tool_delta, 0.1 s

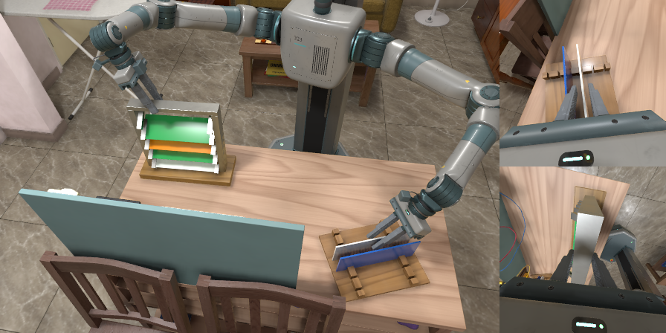R -343 779 941, 34 94 -6, 14 1 99, 44. L 345 1021 552, -56 82 -11, -20 0 98, 29. Base. Camera 1110, -3 76 65, 100 4 0

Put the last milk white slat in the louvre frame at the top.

R503500507500501501490 L498500503 B500500500
